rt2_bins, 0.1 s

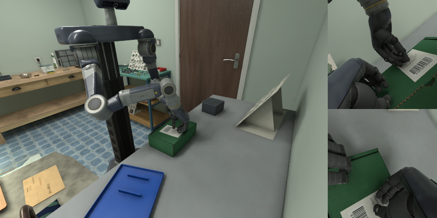R 496 -39 867, -34 -11 -93, 75 57 -34, 8, tips 15 34 125, 21 59 125, 4 56 125, -13 60 122, -27 62 109. L 431 37 867, 47 -10 -88, -86 15 -48, 12, tips 15 -35 124, 21 -62 125, 5 -62 125, -12 -63 122, -27 -65 109. Base. Camera 883 -583 1305, -58 68 -44, 77 63 -5

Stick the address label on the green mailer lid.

0 133 129 128 128 128 128 215 128 128 128 128 128 128 128 128 128 128 128 128 128 128 128 128 128 128 128 128 128 146 128 128 128 128 128 128 128 128 128 128 128 128 128 128 128 128 128 128
